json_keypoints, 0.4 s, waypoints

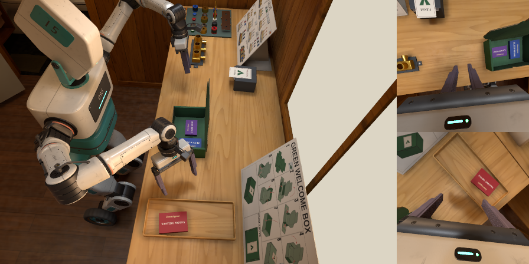R 501 -276 109, 19 -20 -96, -73 -68 -1, 122. L 461 261 183, 18 -7 -98, 7 -99 9, 30. Base. Camera 595 -702 1029, -4 58 -81, 99 11 2
{"right": {"points": [478.8, -252.3, 224.6, 553.7, -227.5, 109.6, 449.1, -324.1, 108.7]}, "left": {"points": [439.6, 269.8, 300.3, 462.9, 236.1, 184.8, 459.5, 285.6, 180.4]}, "base": [0.0, 0.0, 0.000]}

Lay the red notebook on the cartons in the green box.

{"right": {"points": [482.5, -310.9, 206.8, 560.8, -309.5, 91.3, 432.6, -371.4, 91.4]}, "left": {"points": [439.4, 268.6, 300.1, 463.0, 235.3, 184.6, 459.6, 284.8, 180.4]}, "base": [-0.3, 0.0, 0.000]}
